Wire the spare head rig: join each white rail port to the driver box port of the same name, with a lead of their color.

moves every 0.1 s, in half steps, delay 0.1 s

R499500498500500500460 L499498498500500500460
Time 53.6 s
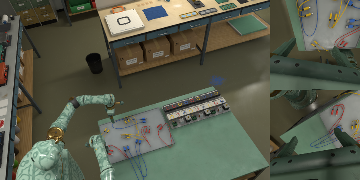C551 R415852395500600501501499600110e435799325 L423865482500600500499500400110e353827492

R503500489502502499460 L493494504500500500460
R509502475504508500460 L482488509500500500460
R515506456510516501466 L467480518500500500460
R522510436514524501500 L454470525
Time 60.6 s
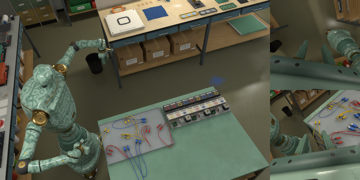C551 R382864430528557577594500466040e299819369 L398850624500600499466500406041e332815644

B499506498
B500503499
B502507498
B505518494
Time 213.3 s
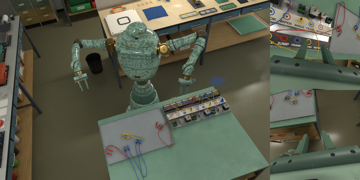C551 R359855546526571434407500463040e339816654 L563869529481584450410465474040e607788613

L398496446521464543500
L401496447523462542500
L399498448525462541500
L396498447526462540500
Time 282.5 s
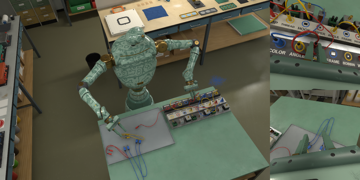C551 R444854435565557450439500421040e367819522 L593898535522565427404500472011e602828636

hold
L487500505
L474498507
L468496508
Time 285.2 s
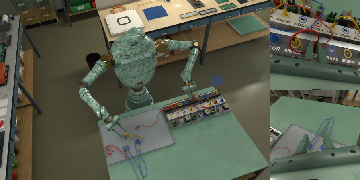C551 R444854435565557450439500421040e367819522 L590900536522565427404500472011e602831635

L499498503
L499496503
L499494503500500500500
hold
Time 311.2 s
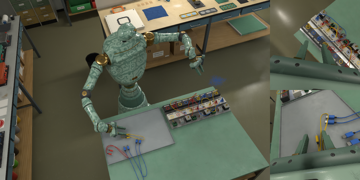C551 R441897463581557509511500401040e368839519 L608851567546580461438498422040e579823659

hold
hold
hold
R501498502
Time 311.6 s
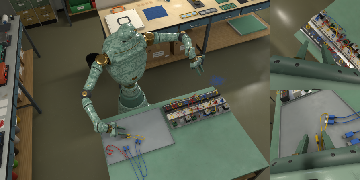C551 R441897463581557509511500401040e368839519 L608851567546580461438498422040e579823659

hold
hold
hold
R501484497500500504500
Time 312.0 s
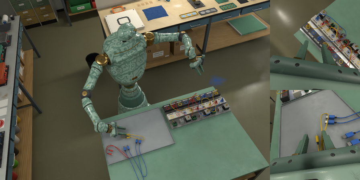C551 R442897463581557509511500401040e368839519 L608851567546580461438498422040e579823659

R505470493499500510500
R515474478498498517500
R523492467496496522500
R521512471497498520500
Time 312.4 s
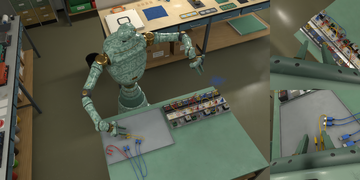C551 R444893460576564509512500401040e370836518 L608851568546580461438498422040e579823659

R512526484499500514500
R502520495499500507500
hold
R498500501
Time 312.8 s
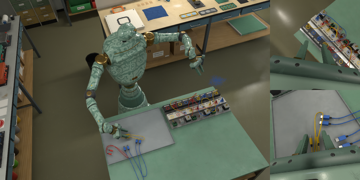C551 R446896457570570509512500401040e379836515 L608851567546580461438498422040e579823659

hold
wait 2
R488504499
R478506498500502500500
R481504499
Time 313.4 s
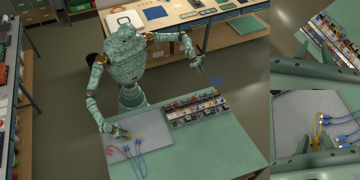C551 R445897457570571509513500401040e378836515 L608851567546580461438498422040e579823659

R491502500
R498500501
hold
R500496500500500500479
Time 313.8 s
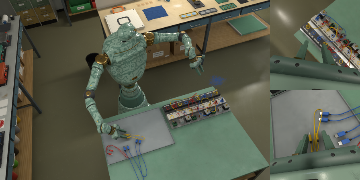C551 R443898457570571508512500401040e377836515 L608851567546580461438498422040e579823659

R500482504
R499470512
R501476531498500505500
R503492548498500508500
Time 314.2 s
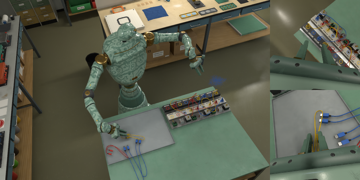C551 R443895458570571508512500401019e375835515 L608851567546580461438498422040e579823659

R503514548499500507500
R503536535500500504500
R501554518
R502558504e519520497
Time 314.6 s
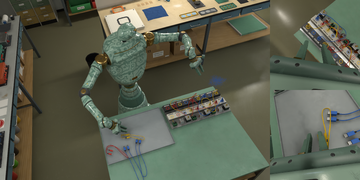C551 R444897466567574507511500401019e368833518 L608851568546580461438498422040e579823659

R501544490
R503528480
R501514486
hold
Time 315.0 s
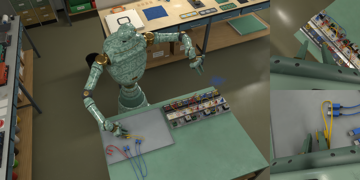C551 R444907465567574508512500401019e372837517 L608851567546580461438498422040e579823659

hold
hold
hold
hold
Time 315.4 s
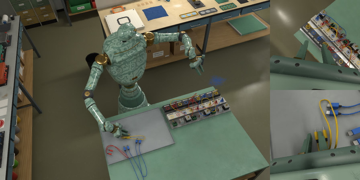C551 R444907464567574508512500401019e373838517 L608851567546580461438498422040e579823659

hold
hold
hold
hold
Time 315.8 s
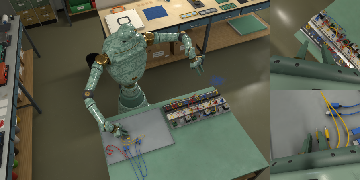C551 R444907464567574508511500401019e373838517 L608851567546580461438498422040e579823659

hold
R500508496
R499518494
R500522496
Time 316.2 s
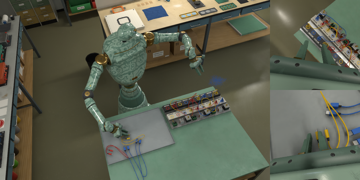C551 R444908464567574507511500401019e374838517 L608851567546580461438498422040e579823659

R499520498
R501512502
R498506501
hold
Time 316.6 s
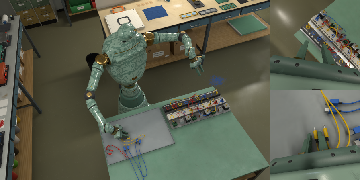C551 R444911463567574507512500401019e376840517 L608851568546580461438498422040e579823659

hold
R498502501501500502481
R498500501
hold
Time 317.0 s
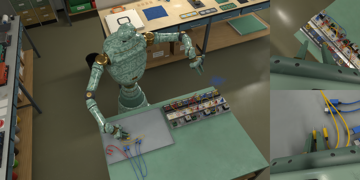C551 R444911463567574508511500401010e376840517 L608851567546580461438498422040e579823659

hold
hold
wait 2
R498490501
R499482503
